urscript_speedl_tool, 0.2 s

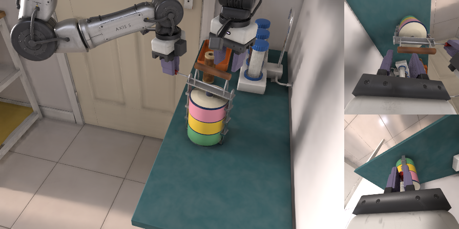R -1 479 726, 6 100 -4, 55 0 83, 12. L 143 392 629, 1 100 0, -76 1 66, 40. Base. Camera 681, 0 67 74, 100 -1 0

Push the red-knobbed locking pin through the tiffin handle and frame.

speedl(in_tool([-0.021, 0.001, 0.002, 0.00, 0.00, 0.00]), a=5) # right
rq_move(255) # right
speedl(in_tool([0.000, 0.000, 0.000, 0.00, 0.00, 0.00]), a=5) # left
rq_move(146) # left
set_base([0.000, 0.000, 0.00])
